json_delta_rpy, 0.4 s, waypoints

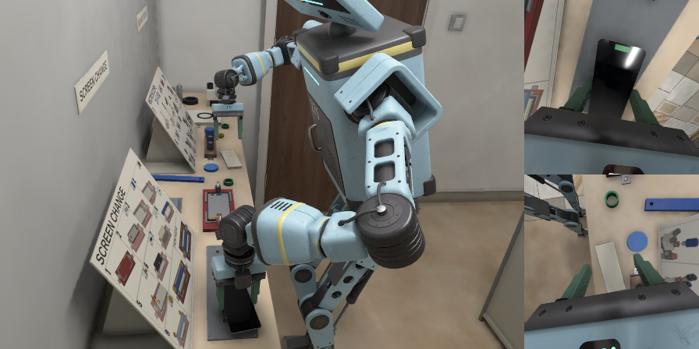R 333 -360 884, -3 34 -94, 99 12 1, 76. L 359 382 799, 0 0 -100, -99 -17 0, 67. Base. Camera 437 1093 1518, -14 -87 -48, -99 13 6

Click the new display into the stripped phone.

{"left": {"position": {"x": 2.9, "y": -58.6, "z": 54.1}, "rotation": {"roll": 0.0, "pitch": 0.0, "yaw": -1.4}, "grip": 0.59}, "base": {"forward": 0.0, "left": -0.1, "turn_left": 0.0}}
